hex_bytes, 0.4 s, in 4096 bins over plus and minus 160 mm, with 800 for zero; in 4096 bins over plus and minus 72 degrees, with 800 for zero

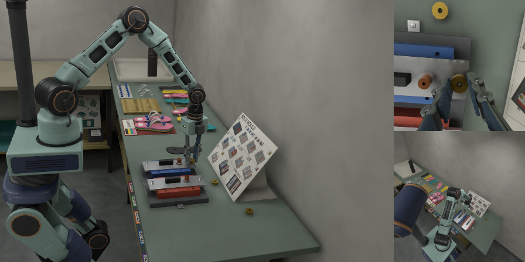R 36 743 1362, 1 100 0, 82 0 58, 26. Base. Camera 1559, 3 41 91, 100 -8 0

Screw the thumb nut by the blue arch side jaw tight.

8068038028017F9C10BC8800800800
